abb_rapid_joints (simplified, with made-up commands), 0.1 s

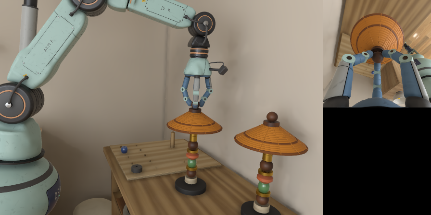R joints 2 21 78 1 74 169, 529 -14 1129, -1 1 -100, -99 -17 1, 25, tips 0 -20 147, 19 11 147, -17 10 146. Torso joints 286. Base. Camera 256 -797 1265, 19 96 -19, 98 -19 3
MoveAbsJ [1.7,21.3,78.2,0.5,73.8,168.5], v10, fine, tool0;
g_MoveTo 25.3;
Set_thumb [0.0,-19.6,146.8];
Set_index [19.2,11.1,146.7];
Set_middle [-17.3,10.5,146.2];
Set_torso [285.8];
Set_base [0.0,0.0,0.0];

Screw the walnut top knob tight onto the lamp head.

MoveAbsJ [1.7,21.3,78.4,0.6,73.7,168.2], v20, fine, tool0;
g_MoveTo 34.0;
Set_thumb [0.0,-25.6,146.8];
Set_index [23.6,13.6,146.7];
Set_middle [-22.3,12.9,146.2];
Set_base [0.0,-0.2,0.0];
